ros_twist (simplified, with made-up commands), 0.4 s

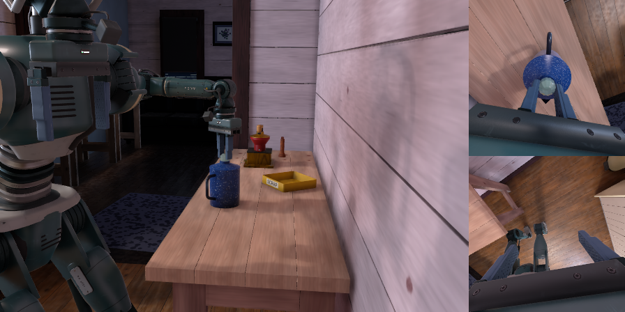R 330 -254 363, 0 0 -100, 0 -100 0, 110. L 236 523 165, 1 0 -100, -89 45 -1, 27. Base. Camera 790 -777 460, -36 91 -21, 93 37 1

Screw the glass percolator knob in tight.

right_twist: {linear: {x: 0.000, y: 0.000, z: 0.000}, angular: {x: 0.00, y: 0.00, z: 0.00}}
right_gripper: {position: 0.110}
left_twist: {linear: {x: 0.001, y: 0.000, z: -0.001}, angular: {x: 0.01, y: 0.01, z: -2.06}}
left_gripper: {position: 0.000}
cmd_vel: {linear: {x: 0.000, y: 0.000}, angular: {z: 0.000}}
